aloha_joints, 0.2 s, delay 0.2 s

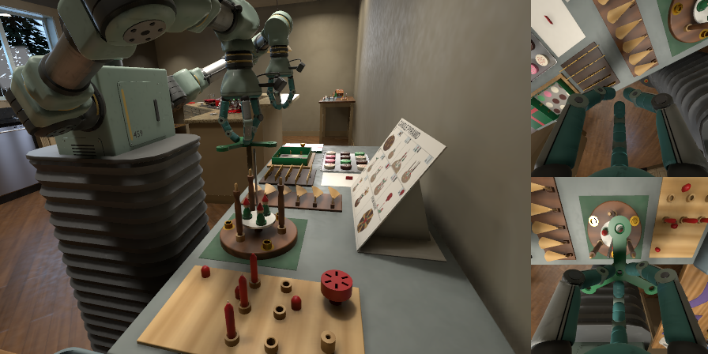R joints 113 23 -91 111 -102 109 -7, 405 -54 278, 0 0 -100, -51 -86 0, 20, tips 0 -15 145, 17 8 145, -17 9 145. L joints 126 55 -103 108 -108 124 -80, 423 297 322, 0 0 -100, -1 -100 0, 14, tips 0 15 147, 13 -8 147, -13 -8 147. Torso joints 384. Base. Camera 614 -660 401, -24 91 -33, 97 24 -4
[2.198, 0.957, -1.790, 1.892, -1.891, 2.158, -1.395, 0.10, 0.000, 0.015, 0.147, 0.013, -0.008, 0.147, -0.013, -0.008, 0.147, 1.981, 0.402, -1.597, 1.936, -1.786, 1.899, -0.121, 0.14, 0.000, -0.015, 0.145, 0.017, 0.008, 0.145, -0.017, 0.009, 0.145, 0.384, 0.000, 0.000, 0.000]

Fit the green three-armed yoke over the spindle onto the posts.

[2.197, 0.957, -1.790, 1.892, -1.891, 2.158, -1.395, 0.10, 0.000, 0.015, 0.147, 0.013, -0.008, 0.146, -0.013, -0.008, 0.146, 1.961, 0.348, -1.618, 1.859, -1.801, 1.884, -0.152, 0.04, 0.000, -0.008, 0.141, 0.005, 0.003, 0.139, -0.005, 0.003, 0.139, 0.384, 0.000, 0.000, 0.000]
